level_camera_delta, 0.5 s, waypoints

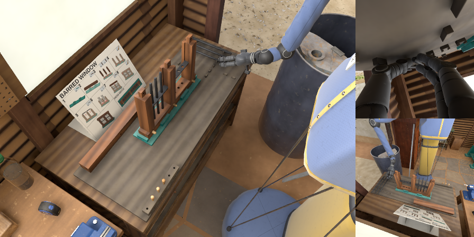R 264 1196 1196, -71 55 44, -67 -37 -64, 8, tips 0 -16 177, 15 14 178, -15 14 179. Base. Camera 1239, 0 83 56, 100 0 0

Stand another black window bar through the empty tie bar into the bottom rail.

R500500499500500500492t500521490i500483493m500483493 B500500500
